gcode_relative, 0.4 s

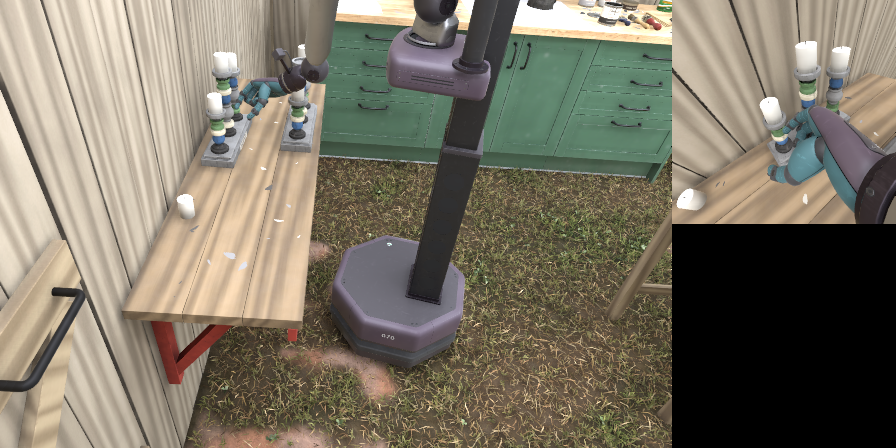R 528 217 991, 45 57 -69, 79 -62 0, 37, tips 15 11 124, 15 83 126, 6 43 74, -10 41 66, -22 39 59. Base. Camera -2 1367 1625, 16 -75 -64, -97 -25 6

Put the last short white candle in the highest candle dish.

G91 G1 X15.2 Y86.9 Z-34.1 A-4.6 B3.8 C1.9 S37.7
